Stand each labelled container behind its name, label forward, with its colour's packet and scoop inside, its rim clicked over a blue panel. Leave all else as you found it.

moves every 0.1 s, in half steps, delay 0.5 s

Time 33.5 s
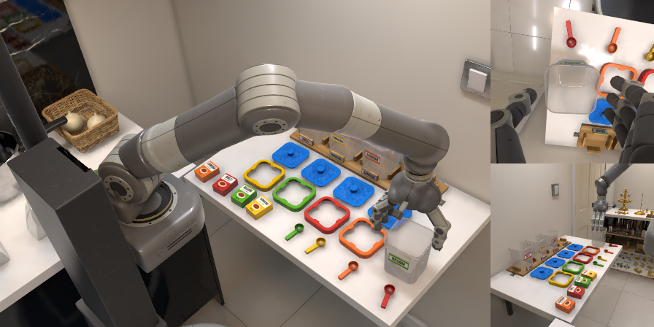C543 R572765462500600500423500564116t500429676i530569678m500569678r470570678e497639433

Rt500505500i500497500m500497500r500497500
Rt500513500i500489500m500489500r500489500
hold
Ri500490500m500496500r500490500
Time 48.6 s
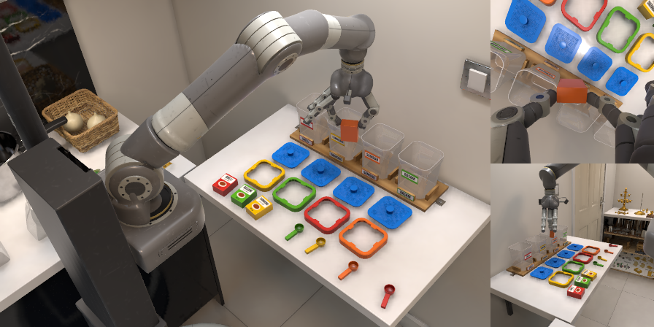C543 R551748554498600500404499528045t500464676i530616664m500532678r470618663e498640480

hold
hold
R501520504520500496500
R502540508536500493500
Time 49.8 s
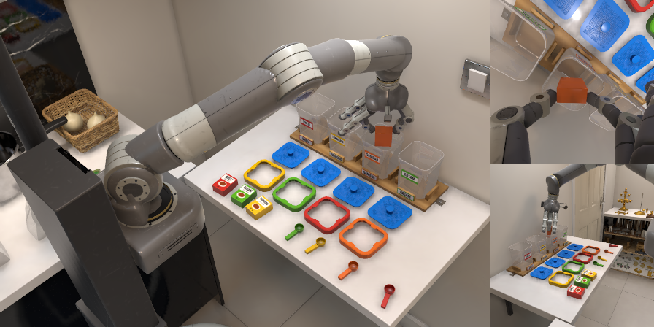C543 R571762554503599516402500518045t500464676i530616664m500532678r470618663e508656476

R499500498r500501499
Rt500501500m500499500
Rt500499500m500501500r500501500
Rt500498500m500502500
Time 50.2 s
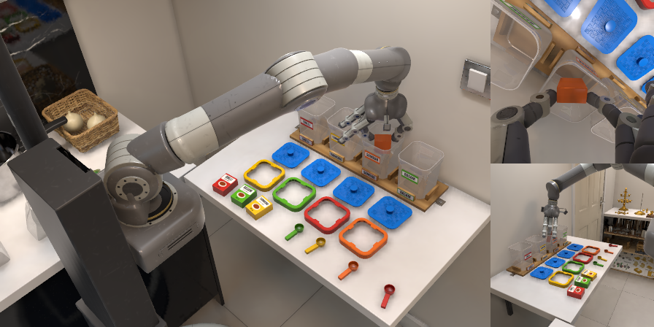C543 R571765554503599517402500518045t500464676i530616664m500532678r470618663e509658475

Rt500496500m500503500r500501499
Rt500497500m500504500r500501499
Rt500499500i500504497m500503500r500504497
Ri500506495r500505496
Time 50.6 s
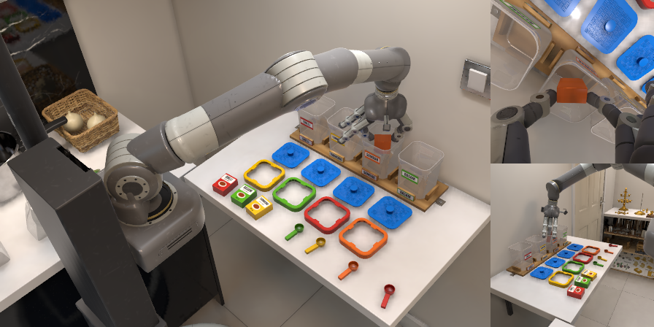C543 R571765554503599517402500518046t500464676i530616664m500533678r470617664e509658475

Ri500506495r500504496
Ri500505496r500502498
Rr500502498
Rr500505496
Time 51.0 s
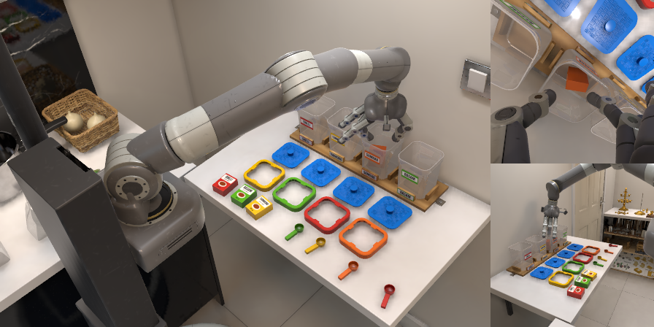C543 R571765554503599517402500518052t500461676i530616664m500536678r470618663e509658475

hold
R500496500t500505500i500500499m500495500r500503497
R499474498
R495456491500502500500t500505500i500501499m500495500
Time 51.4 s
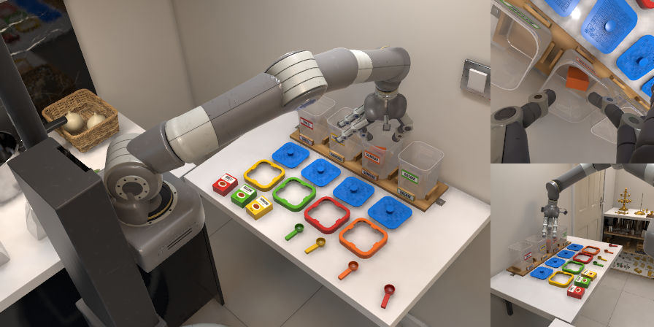C543 R571765554503599517402500518053t500461676i530624658m500537678r470620661e509658475

R481462453498512501500t500505499i500501500m500493499
R468482412496520501500t500515496i500497503m500478493r500495504
R463502388495524504500t500505499i500498501m500492498r500499501
R460518385494526506500t500498501i500501499m500506502r500501499
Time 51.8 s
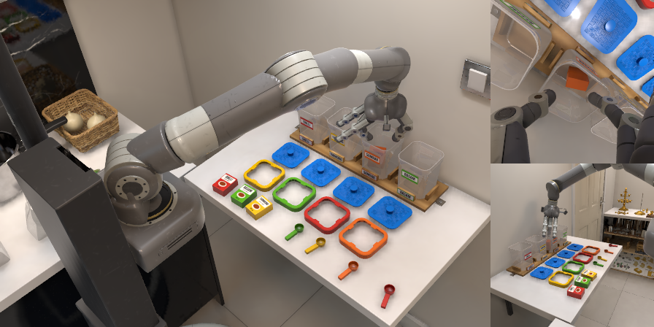C543 R571764554503599517402500518049t500463676i530623658m500535678r470624657e508656475

R459526389494526506500m500512504
R459528389495526504500
R460528387495526504500
R461528389494526506500
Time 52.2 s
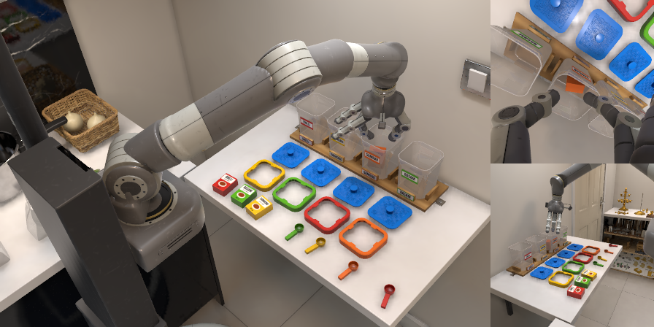C543 R566758541505599515404500529024t500472674i530622659m500520675r470622659e503643463

R461530391494524506500e479482452
R461530391495524506500
R461530389495526506500
R461532389495526506500
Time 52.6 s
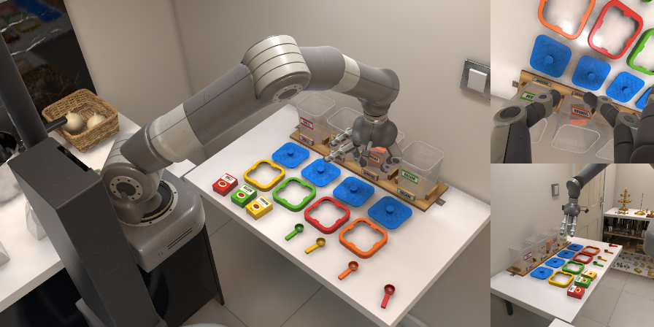C543 R557764515504599510412499548038t500468676i530623659m500530678r470624657e497635452

R463538394496524508500
R467542401495522506500
R475542426497516505500
R484536457499510503500
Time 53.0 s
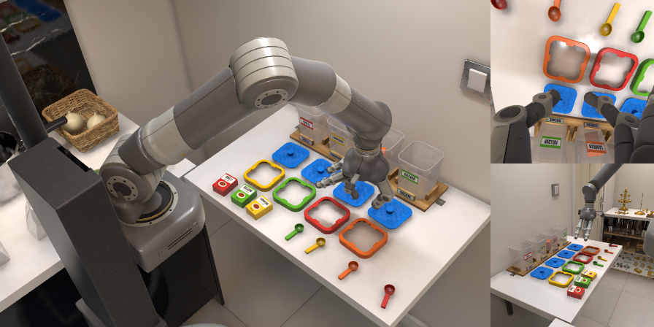C543 R548770490502600506423498564039t500468676i530623658m500530678r470624657e492631441

R492520482
hold
hold
R500500500
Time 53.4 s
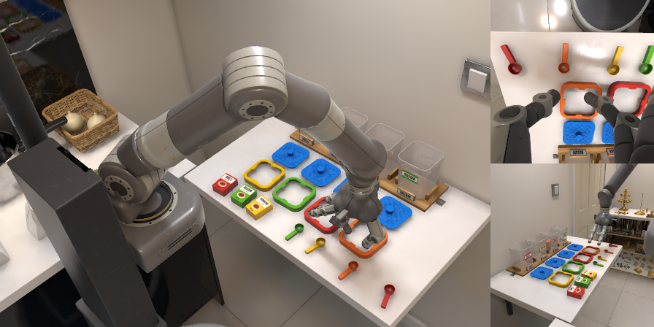C543 R541778470499600503435497576039t500468676i530623658m500530678r470624657e490631435

R502504499
R501524502500498500500
R501544502500496500500
R502550499500496500500
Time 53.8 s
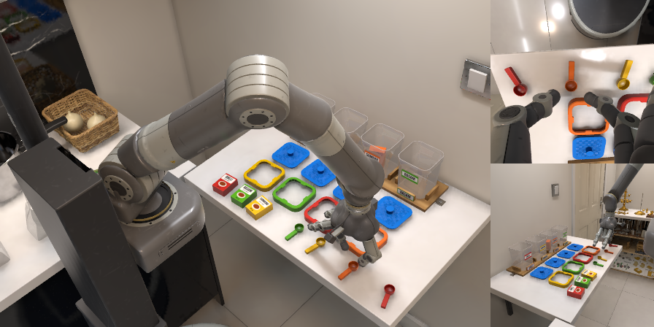C543 R539783464498600503439496579039t500468676i530623658m500530678r470624657e491633433

R500542500
R498528501
R500516500
R500508500
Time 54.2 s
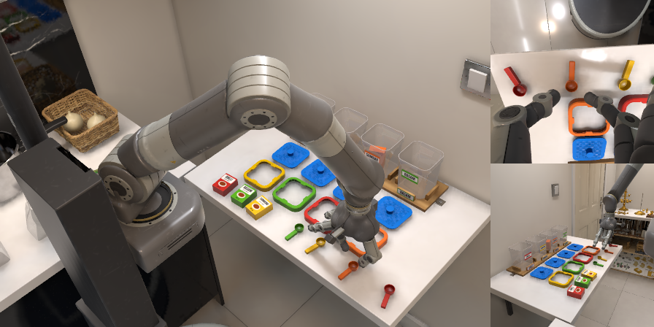C543 R539786464498600503438496578039t500468676i530623658m500530678r470624657e494636433

R500502500
hold
hold
Rt500505500m500495500
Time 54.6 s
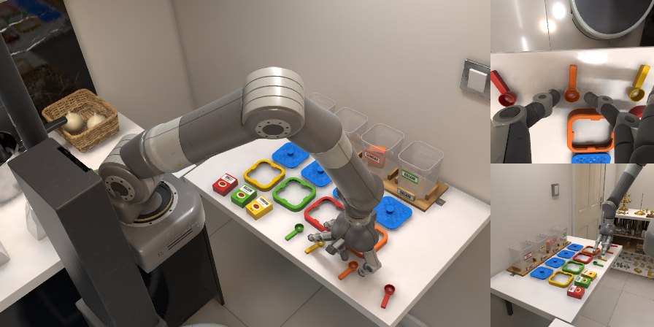C543 R539795464498600503437496577039t500468676i530623658m500530678r470624657e498641434

hold
Rm500494500
Rt500505500m500494500
Rt500505500
Rt500502500m500499500
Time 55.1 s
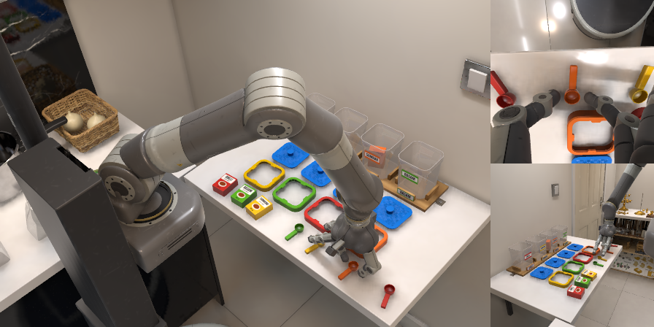C543 R539795464498600503437497577038t500468676i530623658m500530678r470624657e498641435

Rt500502499i500499500m500496498r500497502
Ri500498502r500495505
Rt500503499i500497502m500495498r500495504
Ri500499501m500496500r500494505
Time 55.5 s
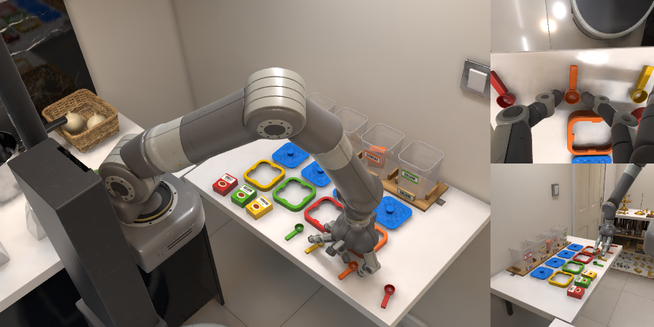C543 R539795464498600503437497577028t500473676i530623658m500524678r470624657e498641435

Rm500497500r500495504
Ri500501499r500495503
hold
R501488504
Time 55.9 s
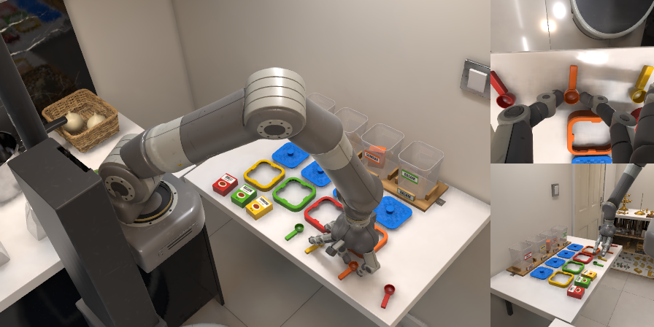C543 R539795464498600503437497577024t500474676i530620662m500521677r470622660e498641435

R501466510500498500500i500498501m500496499r500500501
R511450536502492499500
R525444574503486497500i500497502r500499501
R536446600503482497500i500497502r500499500
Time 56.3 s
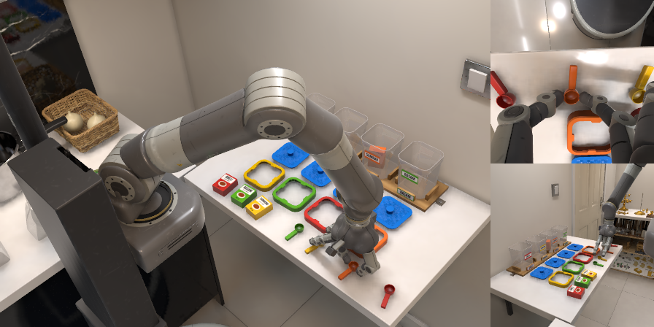C543 R539795464498600503437496577024t500474676i530618663m500521678r470614665e498641435

R539448609503480497500
R540448609505478496500
R538450608505478496500e511508530
R539452609505478496500
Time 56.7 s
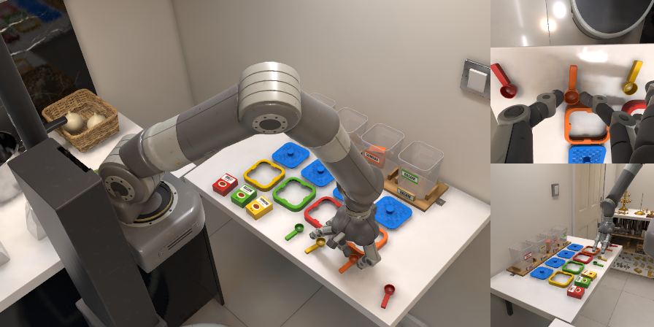C543 R540789468498600504435496576024t500474676i530616664m500521678r470614665e496637435

R541450611506480498500
R539450609506480498500
R539452609507478496500
R539452609507478496500
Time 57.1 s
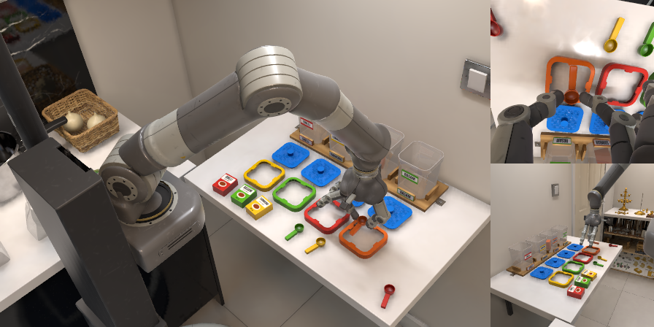C543 R548777491500600506424496565024t500474676i530613666m500521678r470613666e496635444

R541454611508480498500
R541460611508480498500
R541468611506478498500
R534486594506482498500
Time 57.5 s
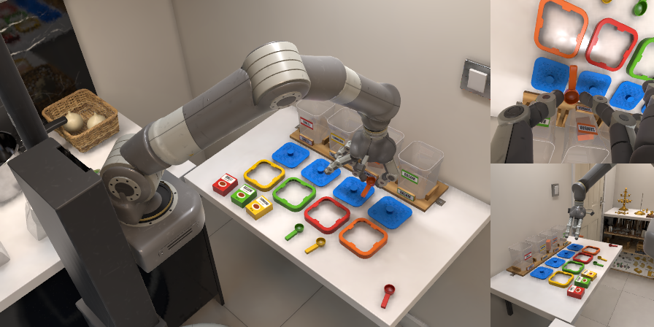C543 R557765515501600510414495551024t500474676i530613666m500521678r470613666e500638453

R523512566505488496500
R515520533503494497500
R507510510
hold
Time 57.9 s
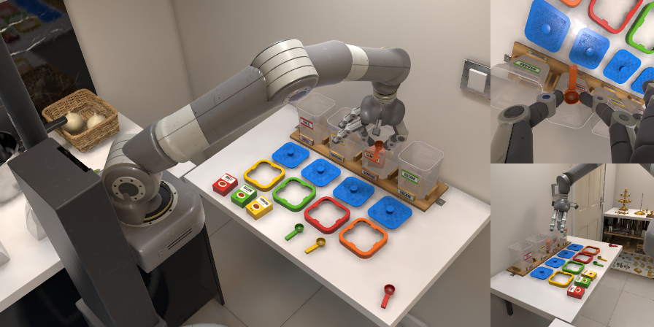C543 R568754543500599516406494534024t500474676i530613666m500521678r470613666e505648470

hold
hold
hold
R500526500
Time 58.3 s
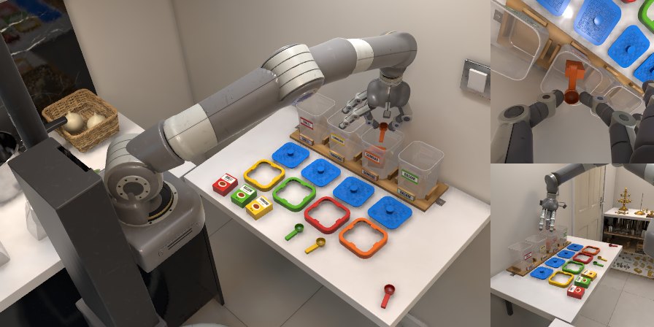C543 R572756556499598518404494526024t500474676i530613666m500521678r470613666e507655477

R500552500
R500554500
R500536500
R497516499
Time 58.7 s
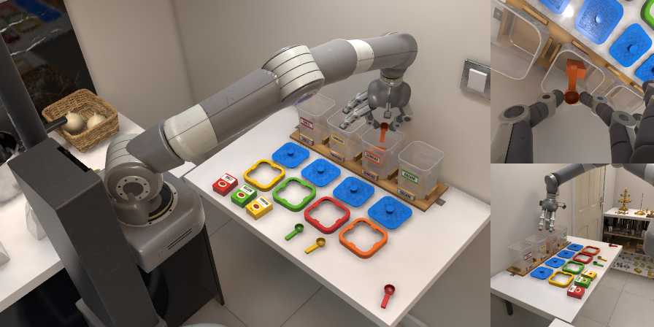C543 R572756556499598518404495526024t500474676i530613666m500521678r470613666e507656477

hold
R500500500
hold
Rt500502500m500497499
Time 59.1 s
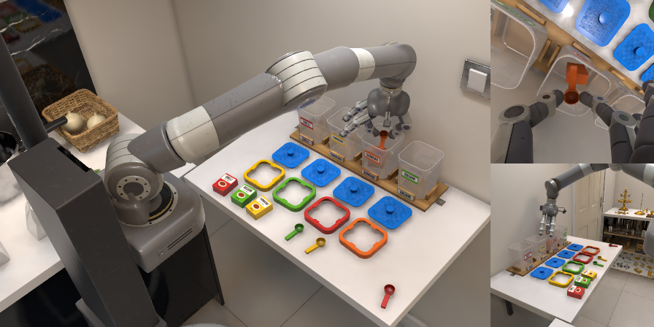C543 R573764556499598518404495526024t500474676i530613666m500521678r470613666e509660477

Rt500501500m500499500
Rt500499500m500501500
Rt500498500m500502500
Rt500496500m500503500
Rt500496500m500504500
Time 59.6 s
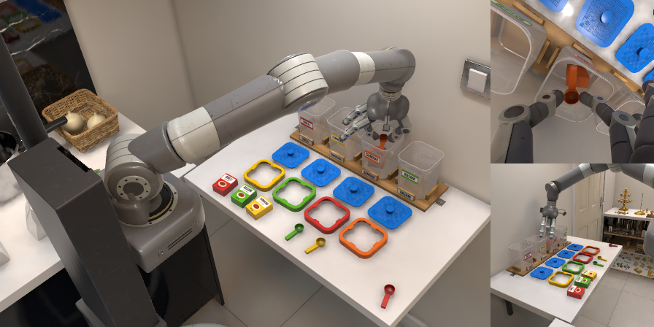C543 R572767556500598518404495526024t500474676i530613666m500521678r470613666e509661478

Rt500498500i500504497m500505500r500504497
Ri500508494m500503500r500508495
Ri500509493r500509494
Ri500507494r500506495
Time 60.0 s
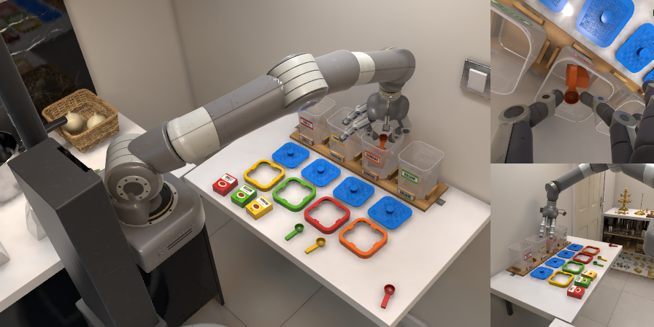C543 R572767556500598518404495526027t500473676i530613666m500523678r470613666e509661477

Rr500503497
Ri500503498r500503497
Rr500503497
R500496500t500497500m500504500
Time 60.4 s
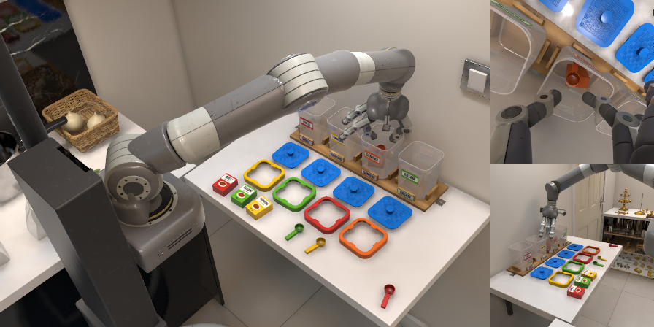C543 R572766556500598518404495526034t500470676i530617663m500527679r470617663e509661477

R500476500t500489500m500511500
R494454500r500503497e493476490
R461442497497504499500r500503497e483448480
R425446496496508499500r500503497e468422479
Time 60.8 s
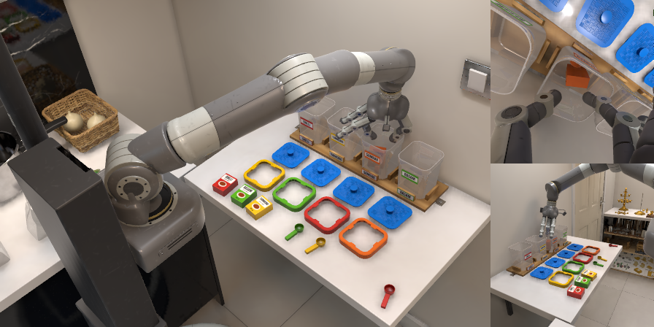C543 R572766556500598518404495526034t500470676i530625657m500527679r470620661e509661477

R399470498496510499500r500503497
R386498496494512500500
R381516495494512500500
R382522497494512500500
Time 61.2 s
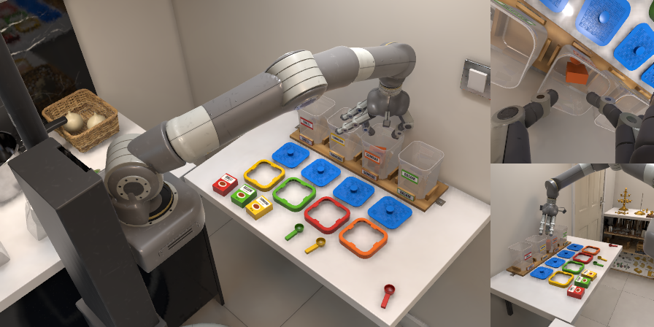C543 R571760556500598518404495527052t500461676i530625657m500537679r470618663e507654475

R384526497494512500500r500506495
R383528495494512500500
R386530496492512500500
R386530496492514500500r500505496
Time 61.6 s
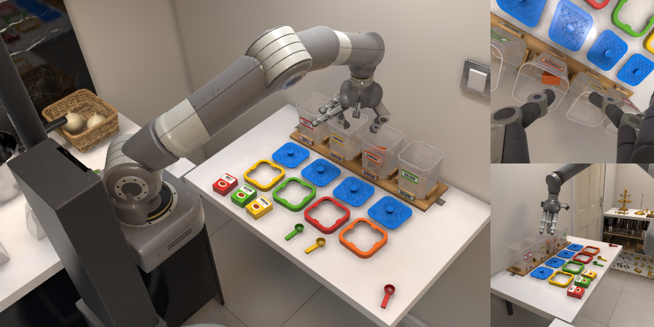C543 R548755555503599514406498535056t500459676i530625657m500538679r470616665e498637473

R384528497494514502500r500505496
R383528495494512502500r500505496e464482540
R385528494494512500500r500504496e464486545
R386530496494512500500
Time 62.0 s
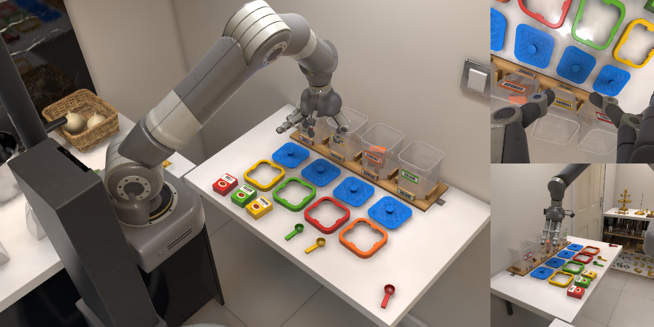C543 R525761555505599510410500543056t500459676i530625657m500538679r470617663e491630477

R384530499494512500500r500503497
R384530497494512502500
R389530495494512502500r500505496
R396532495494512502500
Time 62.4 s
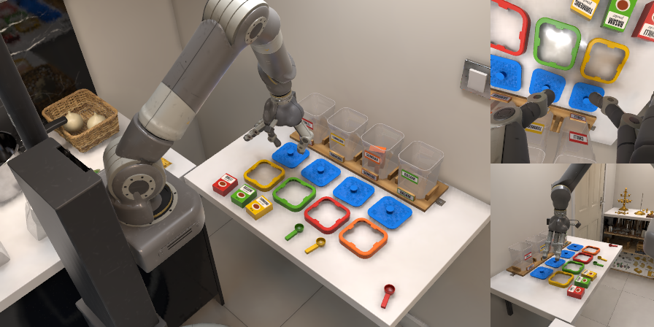C543 R496768553506600504415503553056t500459676i530625657m500538679r470623659e479623489

R420528498494508502500r500502498
R447522498496504501500
R474512498
hold
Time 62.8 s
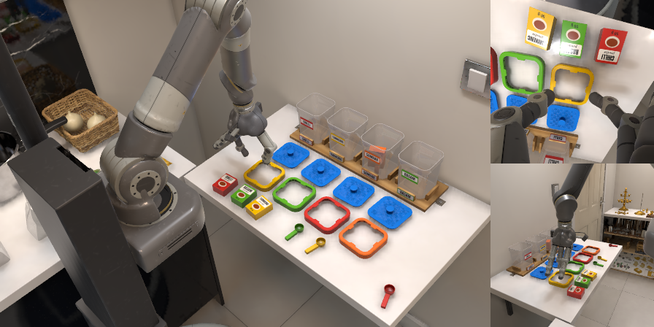C543 R470775553506600499420505560056t500459676i530625657m500538679r470622659e469622503

hold
R500500500500502500500
hold
hold
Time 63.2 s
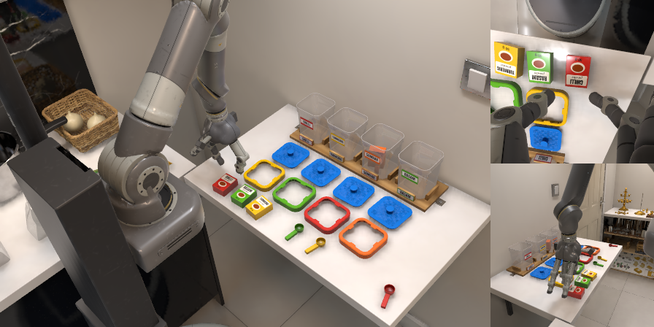C543 R455781552506600495424507564056t500459676i530625657m500538679r470625657e464624511

R502520499
R502542499
R499554503
R501552502
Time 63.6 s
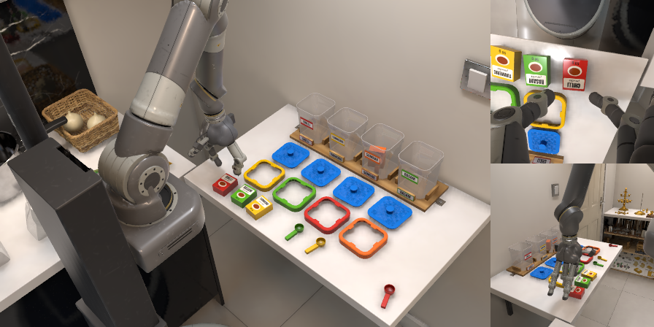C543 R454781552505600495424507565056t500459676i530625657m500538679r470625657e464624511

R500538500
R500522500
hold
R500502500
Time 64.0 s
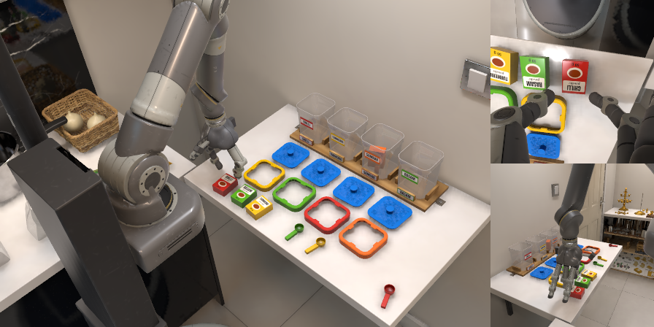C543 R455787552505600495424507565056t500459676i530625657m500538679r470625657e464629517

hold
hold
Rt500505500m500495500
Rm500494500
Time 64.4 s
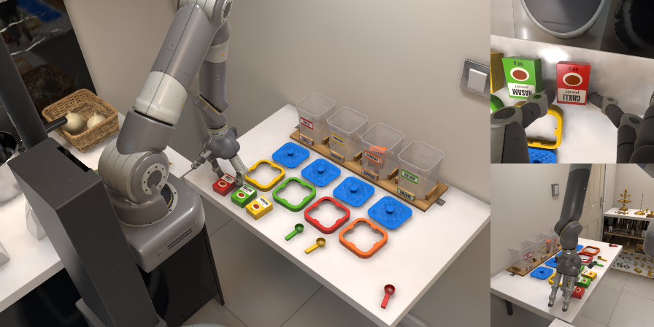C543 R455794552505600495424507565056t500459676i530625657m500538679r470625657e464633521

Rt500505500m500494500
Rt500505500m500495500
Rt500502499m500497499
Ri500498502m500496498r500496503
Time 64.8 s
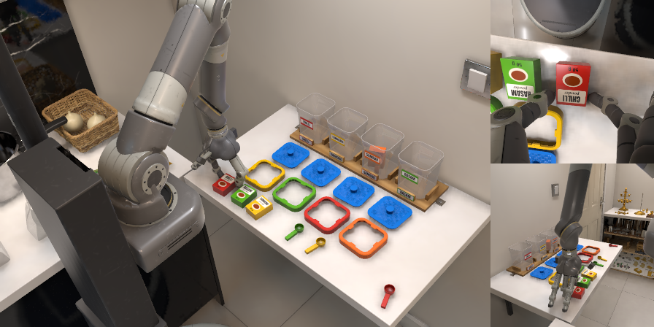C543 R454794552505600495424507565054t500460676i530625657m500537679r470625657e463633521

Ri500497503r500495505
Ri500496503m500497499r500494505
Rt500502500i500497503r500495504
Ri500497502
Ri500496503r500498502
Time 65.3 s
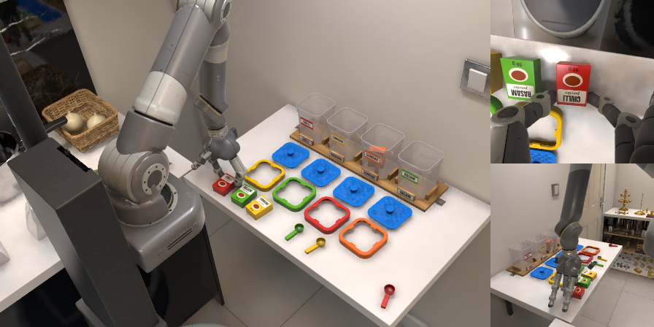C543 R455794552505600495424507565045t500464676i530625657m500533679r470624657e463633521

R500494500
R499470498
R502442499i500498501r500502498
R510412505500496500500
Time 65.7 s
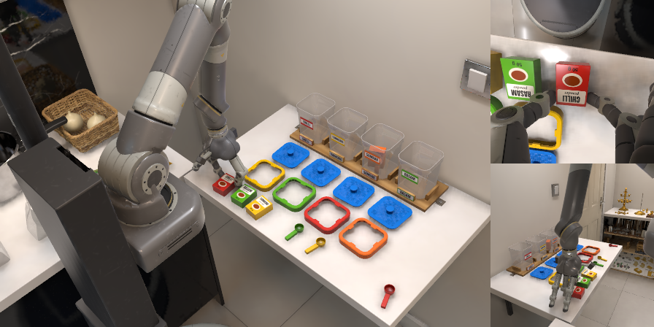C543 R455794552505600495424507565045t500463676i530620661m500532678r470617663e463633521

R524396516503494501500
R551402534504488501500r500498501
R576418549504482501500
R591432562506478500500e543500451
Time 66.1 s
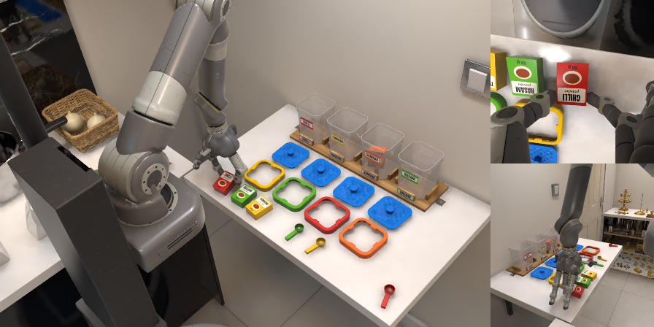C543 R455790552506600496424507565045t500464676i530617663m500532678r470617664e463631519

R596442566507478502500e547512464
R601450567507478502500e547520475
R601454567509476501500
R601458567509476501500
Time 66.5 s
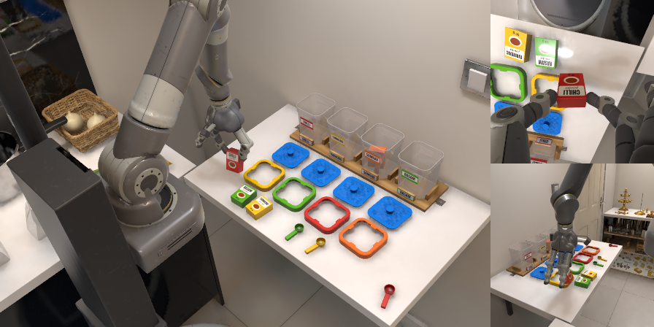C543 R465767559506600499418505558045t500464676i530615664m500532678r470616664e466619500

R603458566511476501500
R603460566511474501500
R601462569509474501500
R601470569509476501500
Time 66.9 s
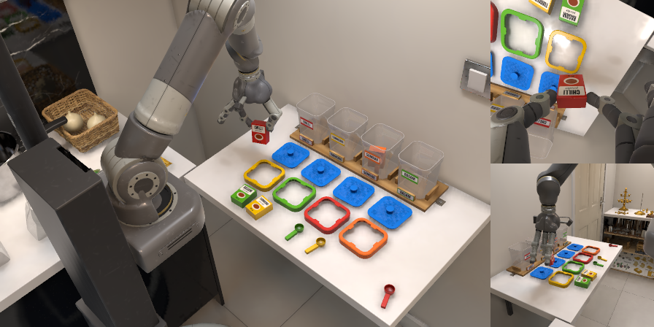C543 R487755574504600506409501542045t500464676i530615664m500532678r470616664e477623494

R596482566509476501500
R574504550507482502500
R547520529504490501500
R521518514
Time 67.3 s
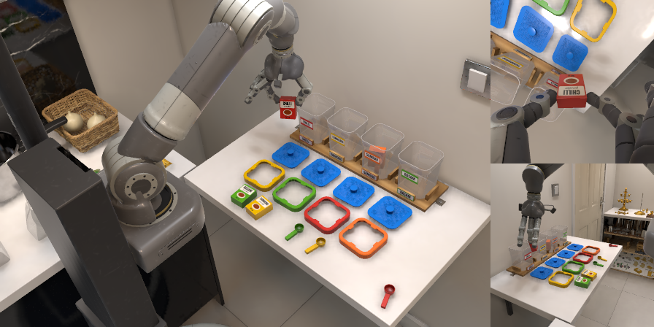C543 R510746589500599513403497524045t500464676i530615664m500532678r470616664e487633495

hold
R500498500501500497500
hold
R500504500
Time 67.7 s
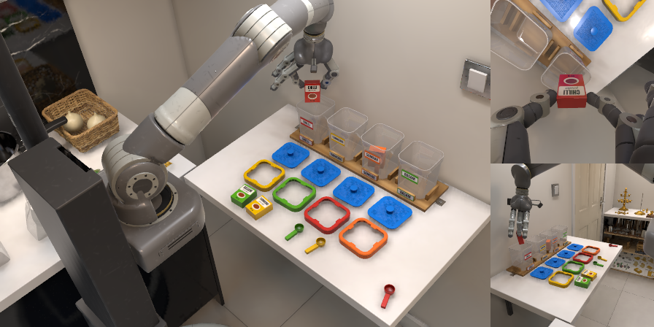C543 R526746600495598517401494510045t500464676i530615664m500532678r470616664e494647501

R498526501
R498552501
R498572501
R500576500e519542507
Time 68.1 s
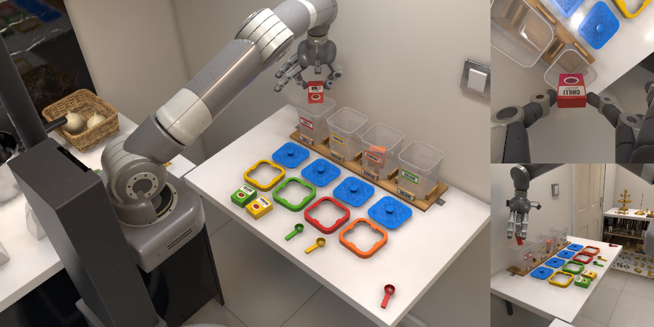C543 R527746600496598517401495510045t500464676i530615664m500532678r470616664e494648502

R500560500e515534502
R500536500
R500514500
hold
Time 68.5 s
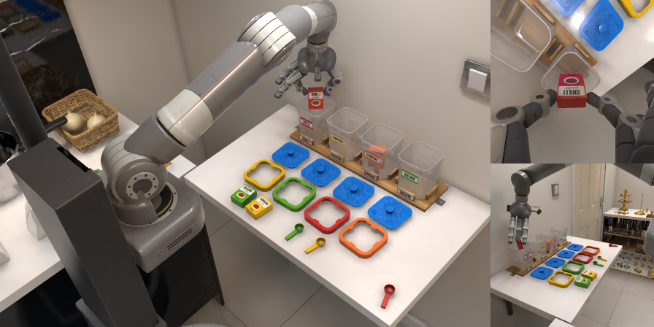C543 R527757601496598517401495510045t500464676i530615664m500532678r470616664e496652503

R500498500
hold
Rm500498500
Rt500501500m500499500
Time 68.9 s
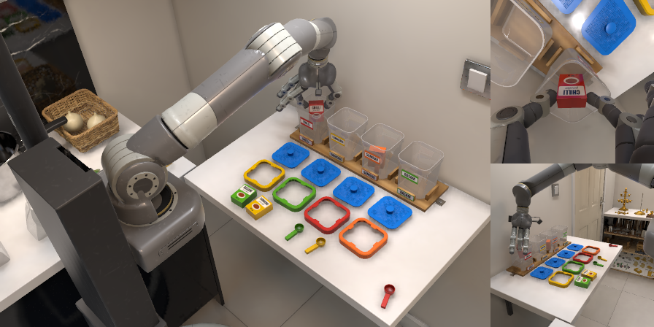C543 R527766601496598517401495510045t500464676i530615664m500532678r470616664e498658504

Rt500499500m500501500
Rt500497500m500502500
Rt500497500m500503500
Rm500503500
